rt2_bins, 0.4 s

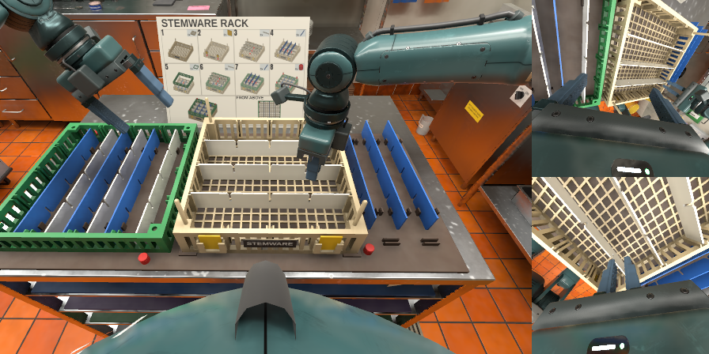R 458 -93 134, 0 0 -100, 92 -39 0, 15. L 525 230 219, 0 -50 -86, 0 -86 50, 110. Base. Head 0 48. Camera 108 0 504, 67 0 -74, 0 -100 0

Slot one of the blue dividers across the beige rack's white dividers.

0 150 82 128 129 128 24 221 128 128 128 128 128 128 0 128 128 128 128 128
